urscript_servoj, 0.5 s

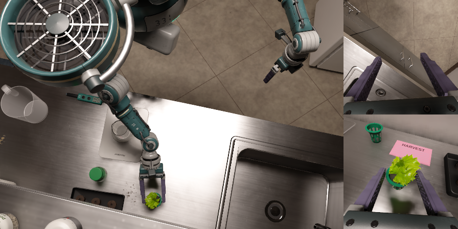R joints 39 11 -44 27 -39 -33 -80, 529 -315 46, 74 -42 -53, -50 -87 0, 61. L joints 64 48 -64 76 72 -91 23, 397 295 175, 0 0 -100, 0 100 0, 80. Torso joints 764. Camera 524 -223 1123, -21 12 -97, 54 84 -1
servoj([0.6781, 0.1995, -0.7712, 0.4650, -0.6851, -0.5691, -1.3886]) # right
rq_move(59) # right
servoj([1.1106, 0.8354, -1.1122, 1.3195, 1.2515, -1.5947, 0.4098]) # left
rq_move(0) # left
set_torso([0.764])

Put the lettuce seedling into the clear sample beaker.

rq_move(73) # right
